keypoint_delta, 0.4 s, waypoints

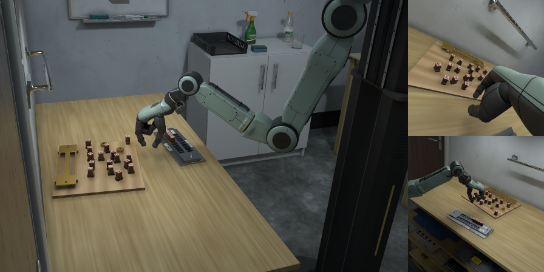R -160 699 1383, -5 100 1, -99 -6 16, 9, tips 19 36 148, 21 76 150, 8 52 89, -13 48 79. Base. Camera 774, 2 43 90, 100 -4 0

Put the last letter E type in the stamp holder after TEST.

R436502387501501492503500522t500500500i500500500m500500500r500500500
